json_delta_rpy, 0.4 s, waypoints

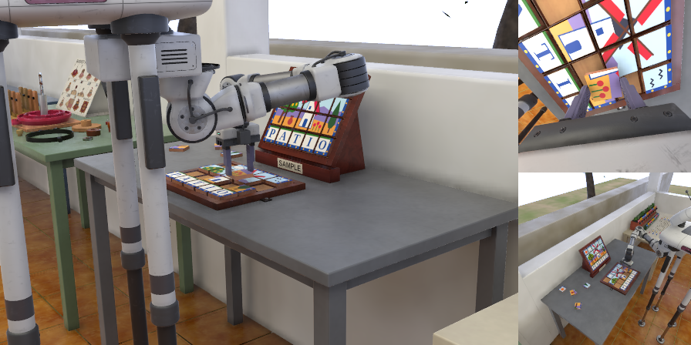R 445 276 68, 1 1 -100, 99 12 2, 55. Base. Camera -146 -1365 512, 36 90 -25, 93 -37 -3

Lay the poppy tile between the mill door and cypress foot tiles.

{"arm": {"position": {"x": -26.7, "y": 14.8, "z": -12.4}, "rotation": {"roll": -0.2, "pitch": 0.4, "yaw": 7.5}, "grip": 0.46}, "base": {"forward": -0.2, "left": 0.1, "turn_left": 0.0}}
